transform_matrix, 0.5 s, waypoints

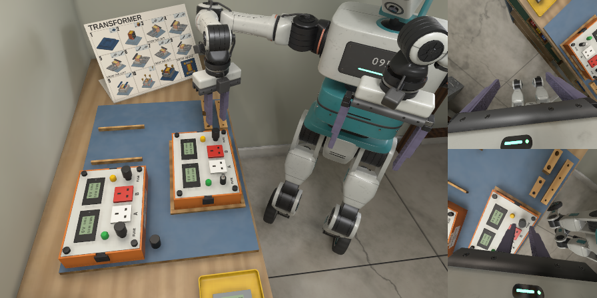R 354 -388 161, 0 0 -100, -83 56 0, 36. L 440 22 293, 0 0 -100, 0 -100 0, 128. Base. Camera 1001 -63 771, -63 -29 -72, -45 89 4
right matrix: -0.559 -0.829 0.001 0.354 -0.829 0.559 0.001 -0.388 -0.001 0.000 -1.000 0.161; gripper: 0.036
left matrix: 1.000 0.002 0.001 0.440 0.002 -1.000 0.000 0.022 0.001 0.000 -1.000 0.293; gripper: 0.128
base: 0.000 0.000 0.000

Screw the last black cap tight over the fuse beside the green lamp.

right matrix: -0.559 -0.829 -0.002 0.354 -0.829 0.559 -0.001 -0.388 0.001 0.001 -1.000 0.167
left matrix: 1.000 0.002 0.001 0.440 0.002 -1.000 -0.001 0.022 0.001 0.001 -1.000 0.293
base: 0.006 0.000 0.000
